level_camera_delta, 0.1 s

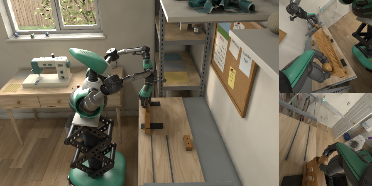R 27 930 1355, 1 100 0, -45 0 -89, 29, tips 17 25 124, 24 70 125, 5 69 124, -10 43 56, -22 42 51. L 24 934 1800, -1 100 -1, -10 1 100, 27, tips 15 -25 124, 24 -66 125, 6 -67 125, -10 -43 56, -22 -42 51. Base. Camera 1185, -2 52 85, 100 3 0

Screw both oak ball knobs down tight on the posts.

R496498500501472501499t499500500i500501500m500501500r500500500l501499501 L500497500501478499499t500501500i500499500m500499500r500500500l500500500 B500500500
